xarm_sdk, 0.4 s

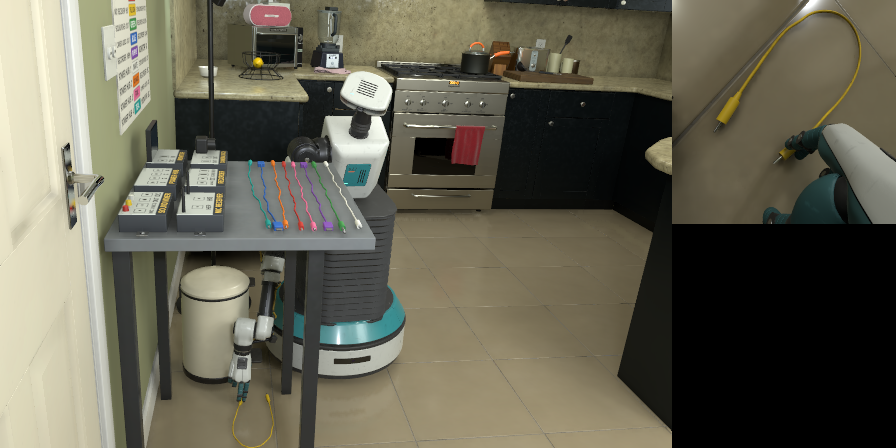R 256 -398 49, -50 -6 -87, 87 -10 -49, 67, tips 15 26 124, 22 109 123, 4 107 125, -10 40 66, -22 39 59. Base. Camera 2102 -585 1338, -91 24 -34, 24 97 6
arm.set_servo_cartesian([255.7, -398.1, 48.7, -150.5, 5.8, 86.7])
arm.set_gripper_position(597)
arm.move_thumb(14.9, 25.7, 124.0)
arm.move_index(22.1, 109.0, 123.0)
arm.move_middle(3.5, 107.1, 125.2)
arm.move_ring(-10.0, 39.9, 66.2)
arm.move_little(-21.7, 39.1, 59.2)
base.move(0.0, 0.0, 0.0)

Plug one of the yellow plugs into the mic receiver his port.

arm.set_servo_cartesian([254.7, -397.8, 43.0, -150.3, 5.8, 86.7])
arm.set_gripper_position(618)
arm.move_thumb(14.9, 25.8, 124.0)
arm.move_index(19.8, 114.7, 119.6)
arm.move_middle(5.8, 111.3, 124.4)
arm.move_ring(-10.0, 39.9, 65.9)
arm.move_little(-21.2, 39.2, 58.6)
base.move(-0.1, 0.2, 0.0)
